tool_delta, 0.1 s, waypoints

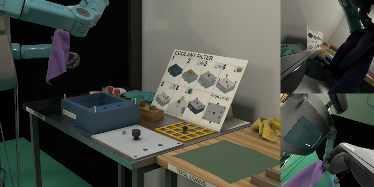R -364 144 1813, -47 88 3, -88 -47 6, 0, tips 16 42 123, 21 55 125, 5 53 124. L -342 313 1819, -15 28 -95, -99 0 16, 0, tips 16 -41 123, 21 -55 125, 4 -57 124. Base. Camera 511, 0 24 97, 100 0 0

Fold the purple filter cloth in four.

R505485500503493515501t501511496i500491497m499498499 L495520478511489498500t501487495i499510496m500502499 B500500500
